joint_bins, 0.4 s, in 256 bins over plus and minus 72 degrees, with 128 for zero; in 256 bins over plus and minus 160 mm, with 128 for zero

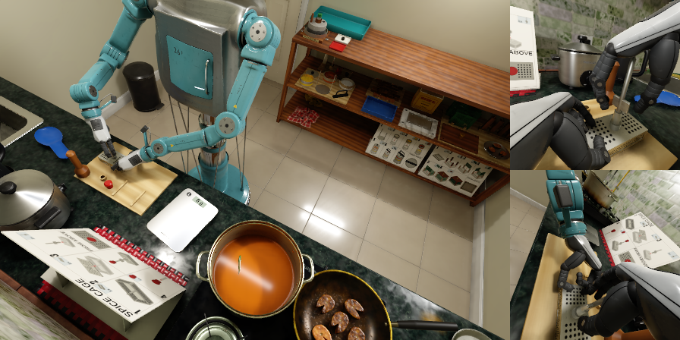R joints 18 31 -28 99 51 -66 -27, 431 -178 956, 0 -1 -100, 60 80 -1, 39, tips 15 19 124, 24 73 125, 6 73 125. L joints 38 5 -81 61 2 -13 103, 431 -143 897, -9 -74 -67, -99 13 -1, 11, tips 17 -29 106, 17 -65 107, 6 -44 74. Torso joints 480. Base. Camera 828 612 1841, -55 -23 -80, -49 87 9

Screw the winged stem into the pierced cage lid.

157 123 111 90 168 98 46 71 128 132 128 128 122 128 128 122 128 128 128 128 128 128 128 128 32 127 129 128 127 127 128 128 128 128 128 128 128 128
